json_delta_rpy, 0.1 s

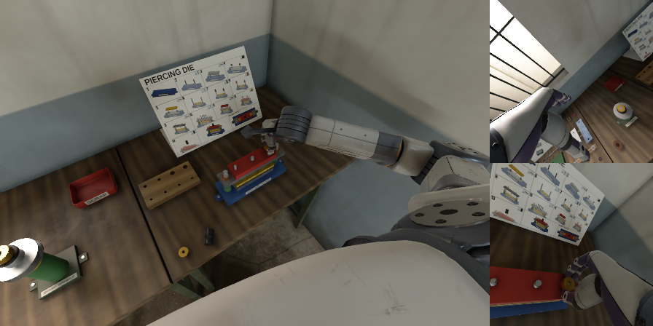R 502 -285 992, 3 1 -100, 96 -28 3, 25, tips 15 26 124, 24 65 126, 7 66 125, -10 43 56, -22 42 51. L 358 514 1380, 0 0 -100, -100 0 0, 96, tips 15 12 123, 21 -106 124, 4 -106 125, -13 -107 122, -28 -104 102. Base. Head -24 53. Camera 118 -30 1513, 55 -24 -80, -41 -91 0

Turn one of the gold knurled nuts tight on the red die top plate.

{"right": {"position": {"x": -0.3, "y": -0.2, "z": 0.4}, "rotation": {"roll": -0.4, "pitch": -0.1, "yaw": 9.2}, "grip": 0.35, "index": {"index_x": 0.1, "index_y": 1.6, "index_z": -0.5}, "ring": {"ring_x": 0.1, "ring_y": -1.6, "ring_z": 2.1}, "little": {"little_x": -0.5, "little_y": -0.6, "little_z": 2.1}}}
